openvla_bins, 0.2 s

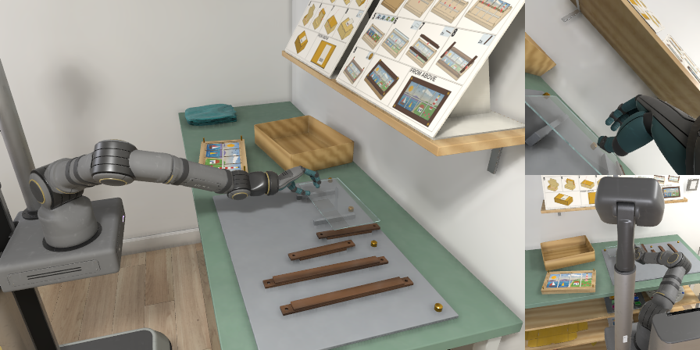R 135 36 1136, 71 51 48, 64 -75 -16, 20, tips 13 23 104, 17 55 105, 3 55 105. Base. Camera 631, -3 -89 -45

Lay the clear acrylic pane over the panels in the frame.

129 129 128 128 128 128 64 128 128 128 128 128 128 128 128 128 127 128 128
